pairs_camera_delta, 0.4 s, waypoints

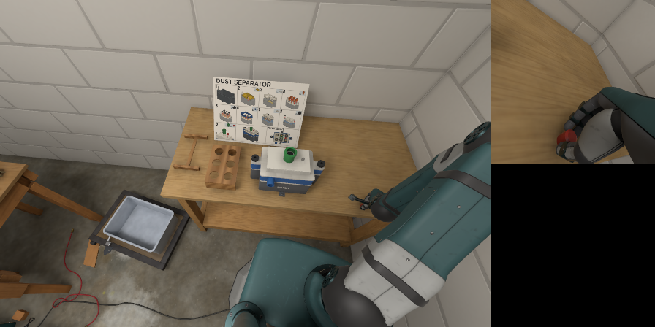R 493 170 841, 0 53 85, 70 -61 38, 18, tips 15 29 125, 21 63 125, 4 62 126. Base. Head 21 58. Camera 826, 0 -53 -85

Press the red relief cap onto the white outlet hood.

position x=+0 y=-4 z=-6 rotation rx=+0.1 ry=-0.1 rz=+0.0 grip=-18 thumb thumb_x=+1 thumb_y=+19 thumb_z=-6 index index_x=-1 index_y=-12 index_z=-3 middle middle_x=+0 middle_y=-3 middle_z=-3 | base forward=+0 left=+0 turn_left=+0.0
